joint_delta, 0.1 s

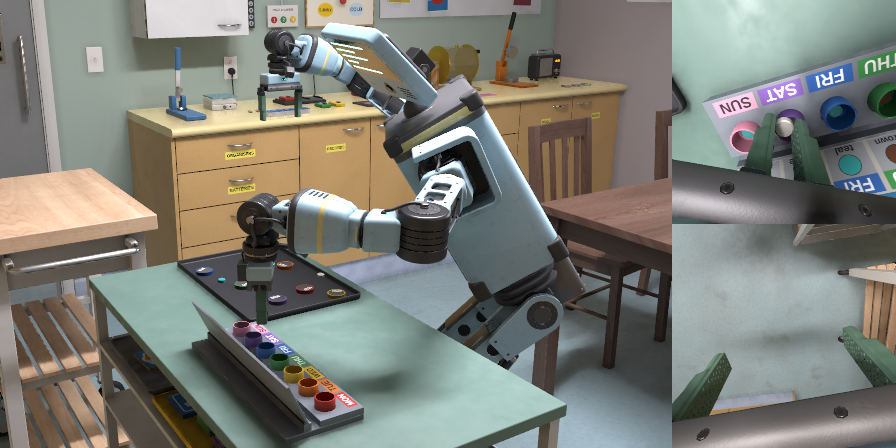R joints 156 49 -97 82 -70 111 -94, 524 -342 335, 1 0 -100, 76 65 1, 110. L joints 97 82 -62 97 87 -93 19, 453 532 78, 1 0 -100, -8 100 0, 17. Torso joints 337. Base. Camera 223 1935 702, 6 -95 -29, -100 -6 0

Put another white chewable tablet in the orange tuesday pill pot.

L475559501473522530379496 B500500500
